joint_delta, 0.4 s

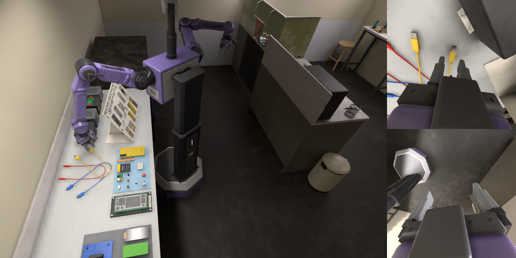R joints 112 20 -106 116 -146 107 8, 78 -613 326, 0 0 -100, 0 -100 0, 94. L joints 161 53 -67 108 7 -19 -68, 159 616 47, 1 0 -100, 10 -99 0, 32. Torso joints 832. Base. Camera -898 846 1154, 46 -54 -71, -72 -69 6

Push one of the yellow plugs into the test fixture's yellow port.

L464546533472485526503500 B500500500
